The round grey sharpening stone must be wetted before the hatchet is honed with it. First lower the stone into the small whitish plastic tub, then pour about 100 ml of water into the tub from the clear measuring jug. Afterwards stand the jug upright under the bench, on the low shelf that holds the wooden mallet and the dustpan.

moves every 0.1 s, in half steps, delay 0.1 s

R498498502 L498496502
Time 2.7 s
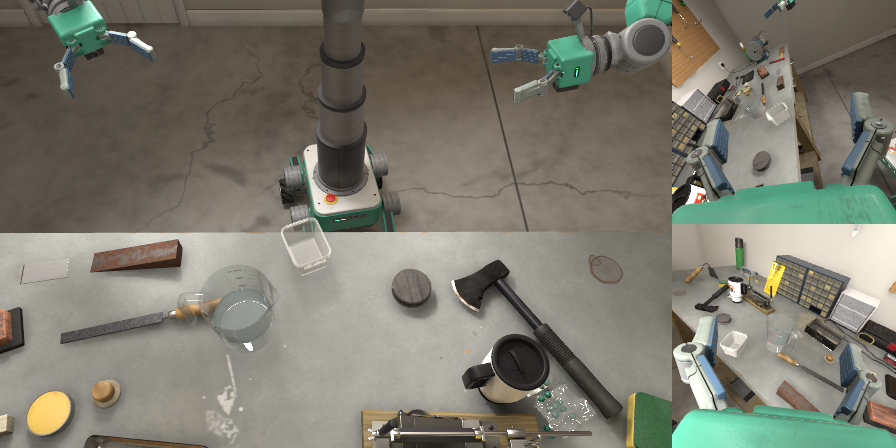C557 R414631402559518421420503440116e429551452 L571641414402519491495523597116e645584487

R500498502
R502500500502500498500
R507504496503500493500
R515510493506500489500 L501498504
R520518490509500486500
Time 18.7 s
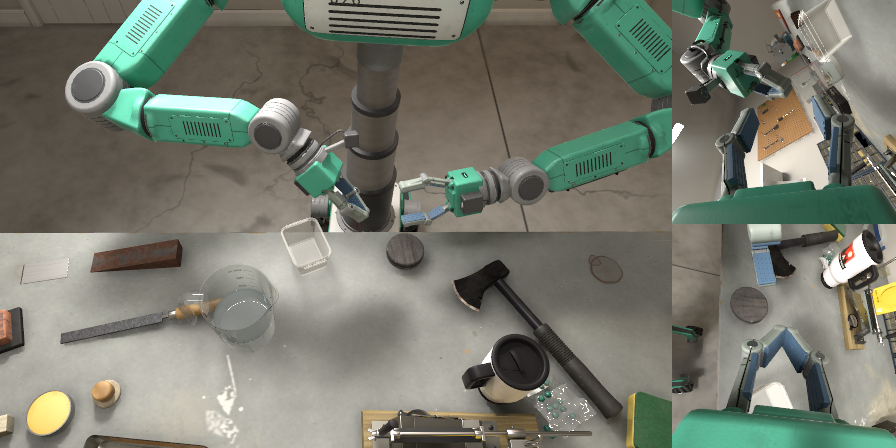C557 R514686374567563461477468408000e397659420 L535684379402507480514592464060e664659419

R524526508518514504540 L522498516514496504500
R530528509521514505540e543524479 L525500516516496505500
R531528508521516505540e548526479 L526500516516494505500
R531530508522516507540e548522479 L526500516518494504500
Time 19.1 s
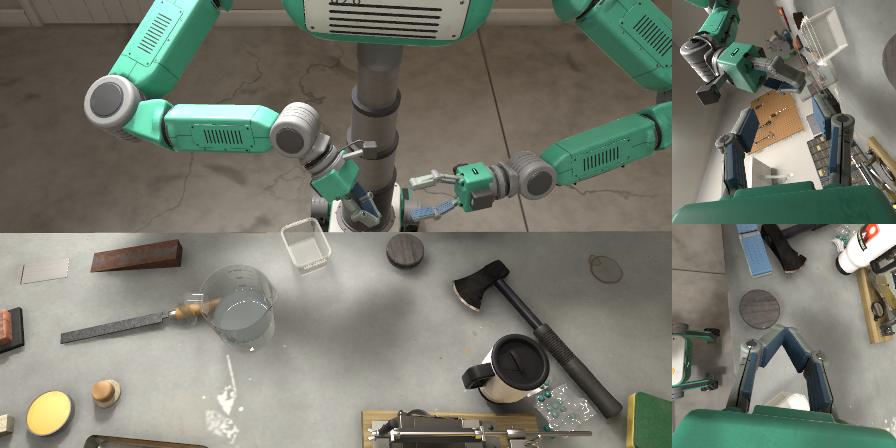C557 R520693375561571464468481407021e406664416 L540684381403506477512596476060e669659425

R530530509522516507540 L527500517518494504500
R529530507521516505540 L525500516516494505500
R527528508520516503540 L522500516516496505500
R523522508517512502521 L518498513514496504500
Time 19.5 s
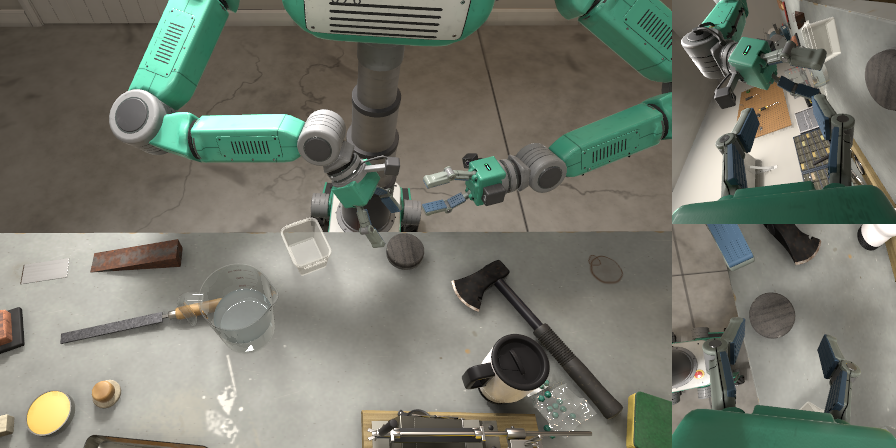C557 R527700376554579470457494410094e416668412 L546685384404506474509599489060e673658431

R515516508514510504500 L515498510511496503500
R507510505508506503500 L507498510
R504504503
L499498503500500500500
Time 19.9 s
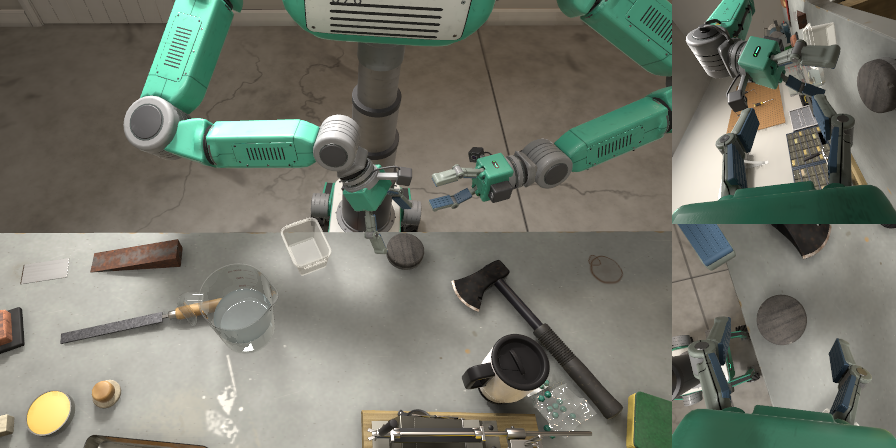C557 R530703377551582473453500412100e420669411 L549685386404506473508600494060e674657434

R498498501500502500500
hold
R497496504500500500500
R499498503
R504508500
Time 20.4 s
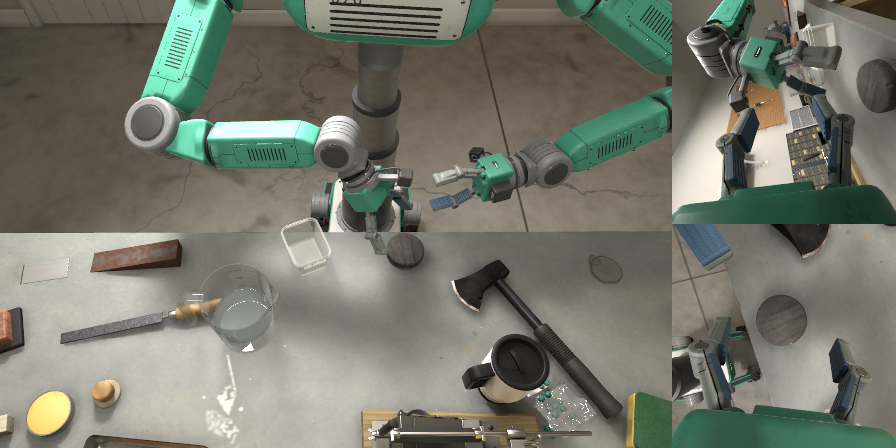C557 R530703377551582473452500412100e420669411 L549685386404506473507600494060e674657434

R510518497
R515530494
R520538491e524522503
R522542491500498500500e527524504
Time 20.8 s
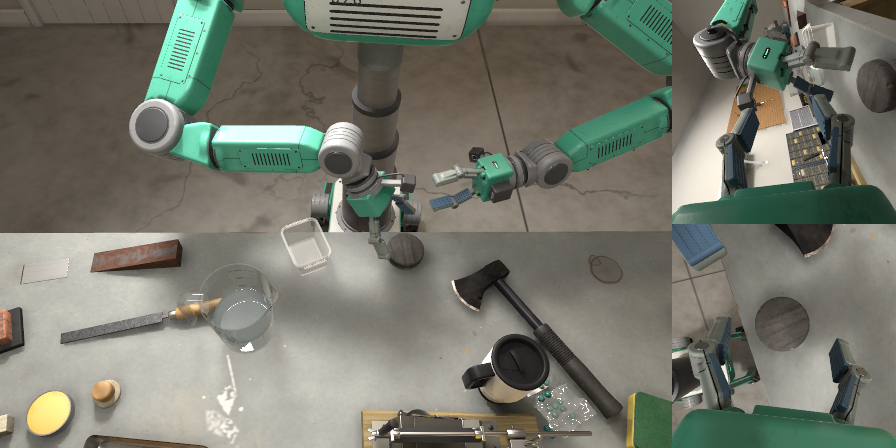C557 R533709375551582473453500412100e424672411 L549685386404506473507600494060e674657434

R520540491
R516532492
R513524495499500498500
R505512497
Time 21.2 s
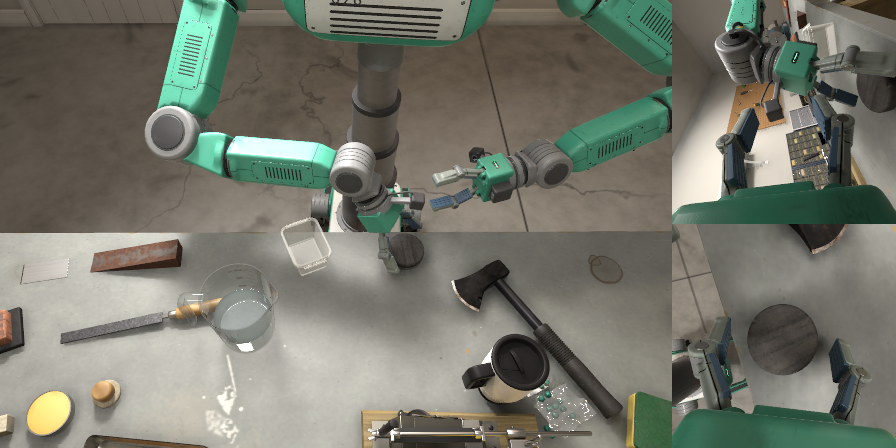C557 R537717373551582474453500411100e429676411 L549685386404506473507600494060e674657434

hold
hold
R499496503500500500462
hold
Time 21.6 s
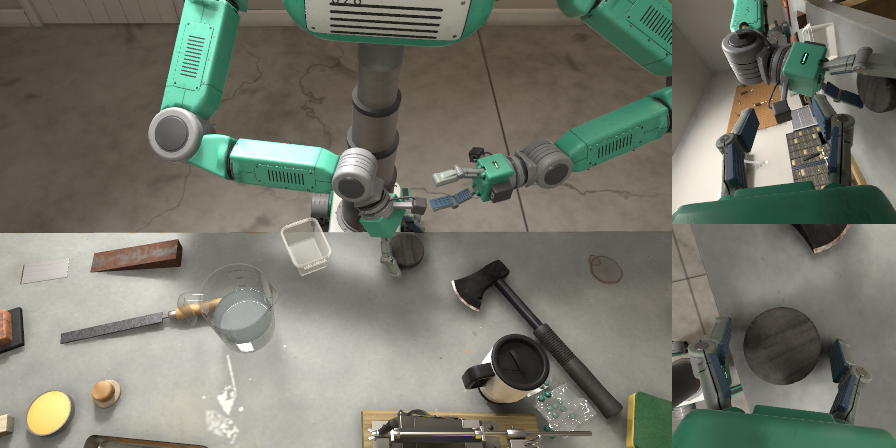C557 R538719373551582474454500411100e429676411 L549685386404506473507600494060e674657434

hold
hold
hold
hold
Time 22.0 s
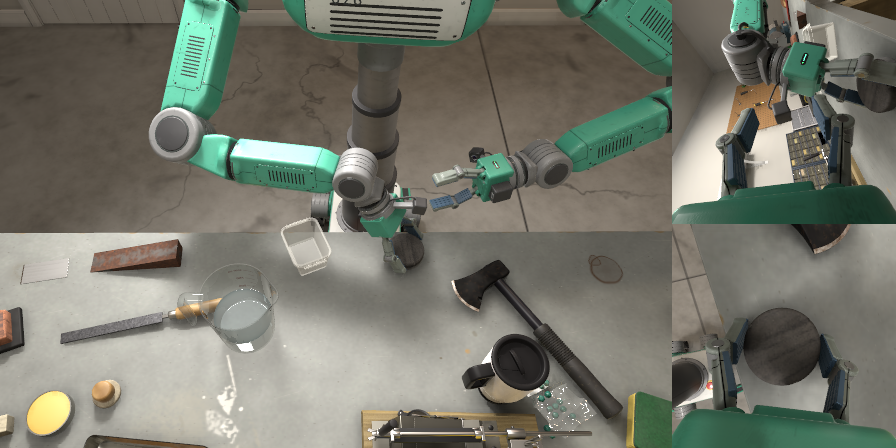C557 R538719373551582474454500411073e429676411 L549685386404506473507600494060e674657434

R497494504
R497476504
R496454505499498498500
R490432507497494499500e486474487
R483418511496488497500e477466487
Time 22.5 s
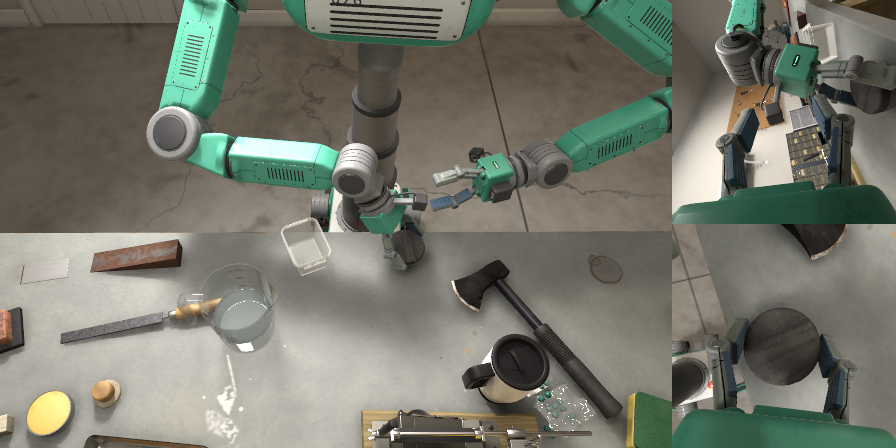C557 R537713373552581474455500411073e427673410 L549685386404506473507600494060e674657434

R474410518495480496500e465458489
R467406524494472494500e453454493
R466418525494472494500 L495498503502500499500
R469432523494476494500
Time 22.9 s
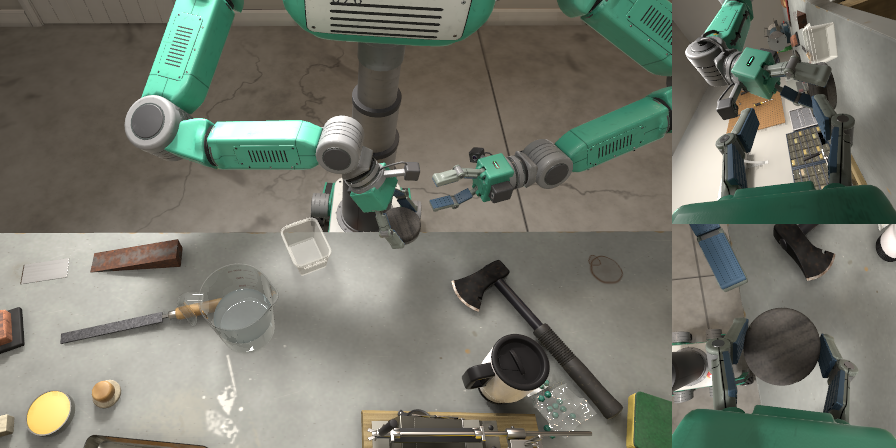C557 R532694377558579479469498405073e418663408 L549685386404506473508600494060e674657434

R479452516497484495500 L497498504
R489472508499490498500
R497488506
hold
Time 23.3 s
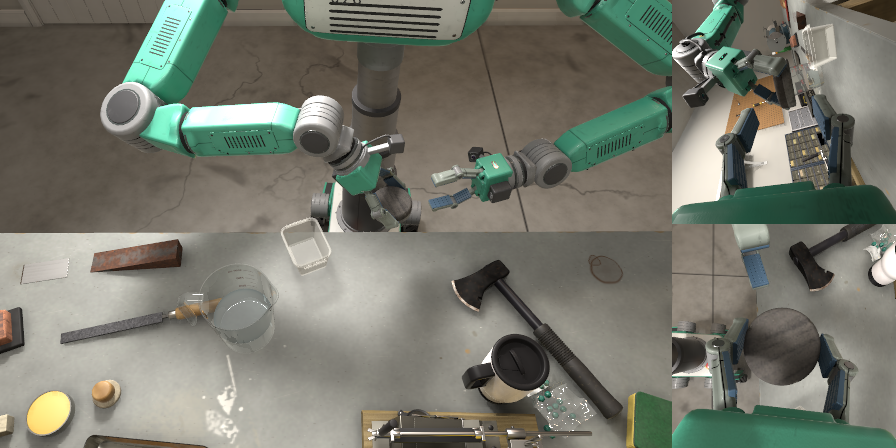C557 R528686380562577484480497402073e414660408 L548686386404506473508600495060e674657434

hold
R496496502
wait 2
L486498499
L469498494
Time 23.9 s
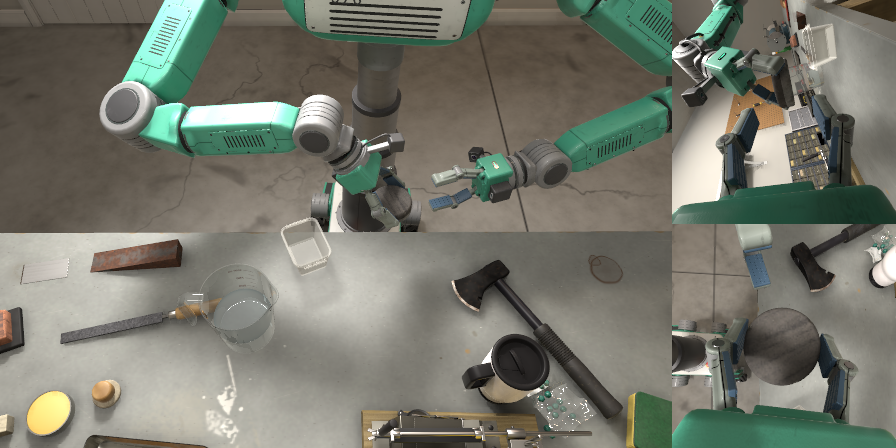C557 R528686380562577485480497402073e414659408 L548686386404506473508600495060e674658433

L454498490499500503500
L447500490
L450500490
L460500492
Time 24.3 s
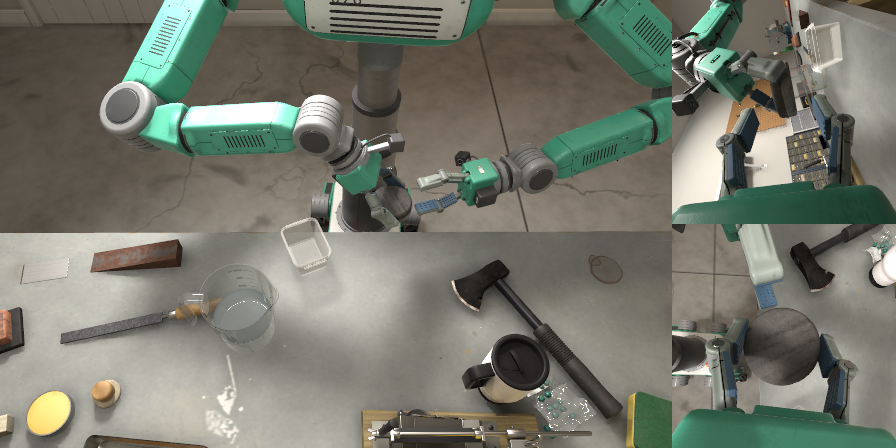C557 R528686379562577485480497402073e414660408 L539686383404505473506600495060e667667428

L473498496
L487498500
L495498503
hold
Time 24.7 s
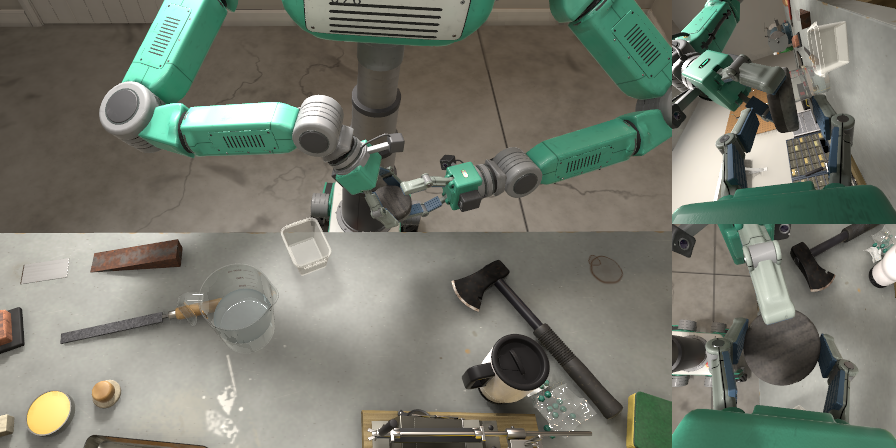C557 R528686379562577485480497402073e414660408 L534686382404505473506600495060e664669427

hold
L496496502500500500460
L496498502500500500460
L499498503500500500460
hold
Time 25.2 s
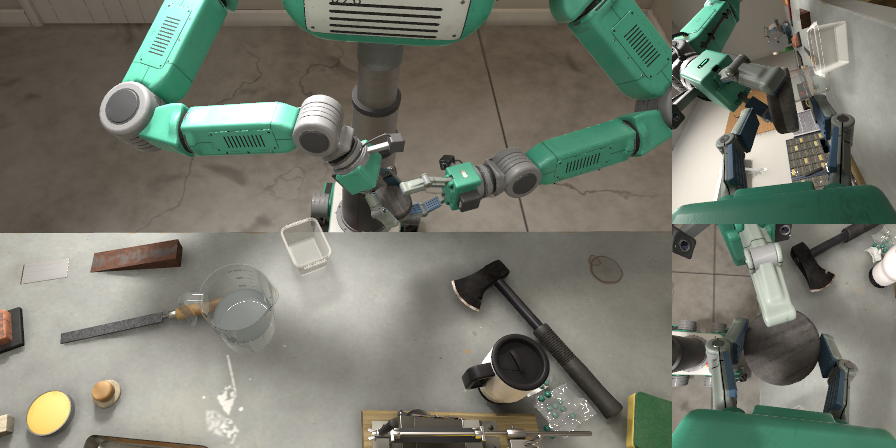C557 R528686379562577485480497402073e414660408 L534687381404505473506600495055e664670427

L497496504499500498460
L497496504499500498474
hold
hold
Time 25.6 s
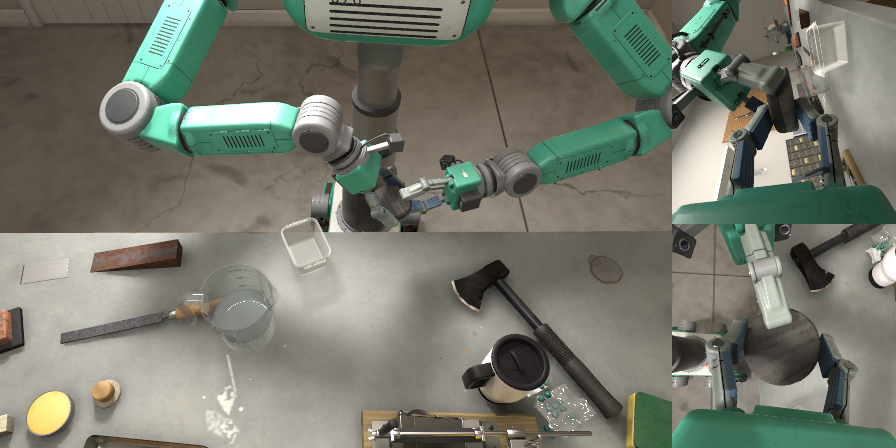C557 R528686380562577484480497402073e414660409 L534686382404505473507600495026e664669427

R499496503500500500528
hold
hold
hold
hold
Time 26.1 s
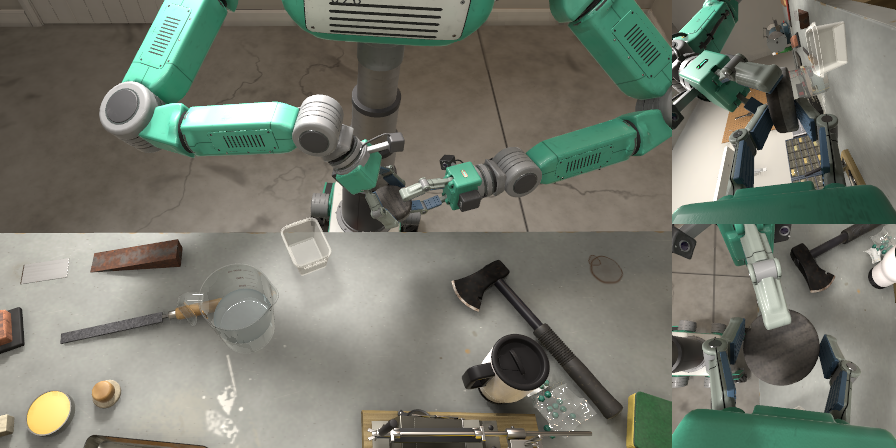C557 R528686380562577484480497402099e414660408 L534687382404506473507600495026e664669427

hold
R495496503 L499496503
R487486505 L507496505
R474472507 L513494507500500500500
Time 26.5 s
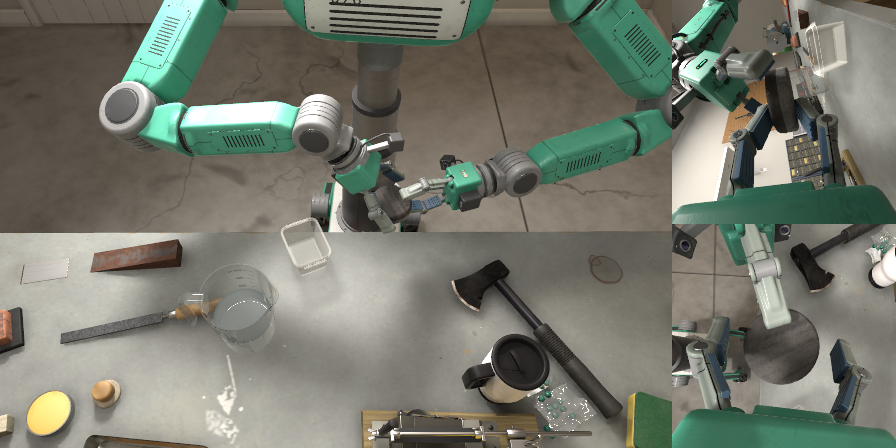C557 R527685380562577484480497402101e413659409 L535687382404506473507600495026e664669427

R463464506499504498500 L511492508502500495500
R454462504499506498493e465490516 L504492507505500488500
R447470499501510497500e459490521 L488490502510500481500
R446480492501514497487e458490524 L470490495514500475500
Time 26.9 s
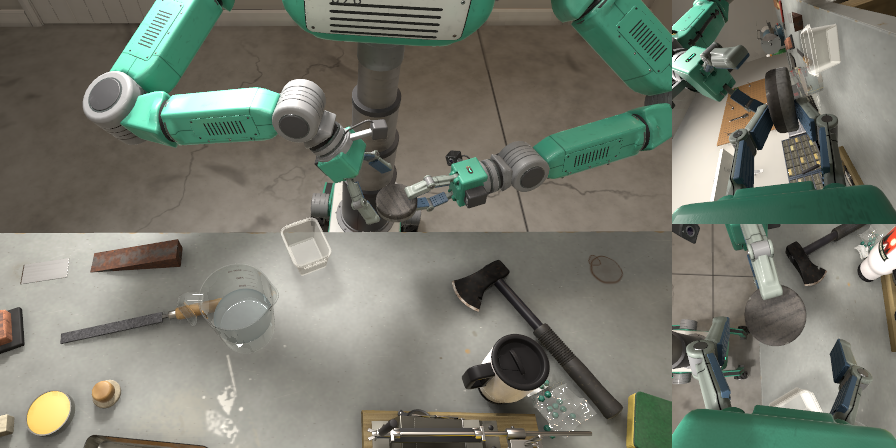C557 R518678380562576481475497403101e405656412 L536686382405515473516599499026e666665425

R446486488501514497500e461492525 L458488493514500470500
R446488488504516498484e464494526 L455490492514500467500
R446490488504516498500 L453490493516500467500e447480429
R448490487503516496494 L452488491516500467500e438478426
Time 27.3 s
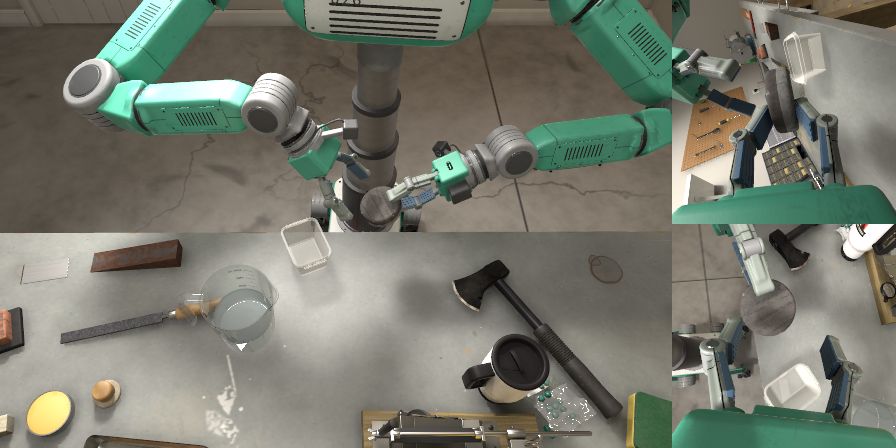C557 R507675377561575475464499407083e396654418 L527684380412540476539591510026e657661411

R449490489503516496500 L453488493517498468500
R449488489501516497494 L455488492517498468500
R448488487501516497500 L455488492516500467500
R448490487503518496494 L455488492516500467500
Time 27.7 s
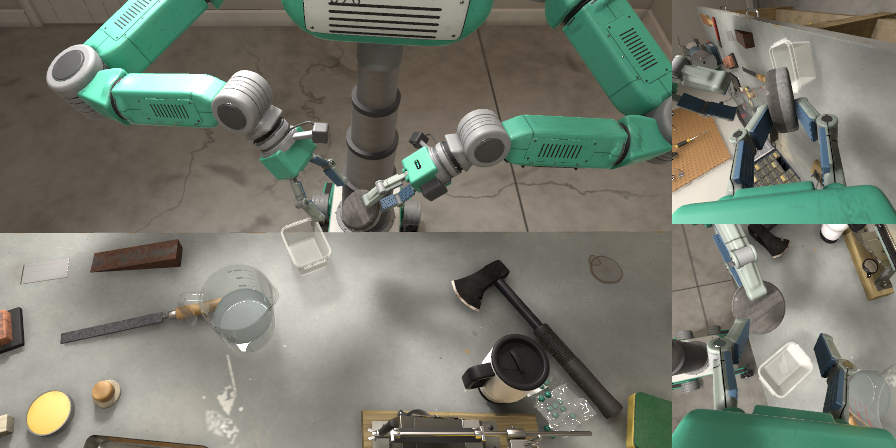C557 R496674373559574469453501412071e388652425 L517683378425564482560577522026e641653396

R448490487503518496500 L455488492516500467500e410460441
R449490489501516497494 L457486491514498467500
R451490488502516499500 L457486491514498467500
R451488488504516498494e478492527 L457486491514500467500
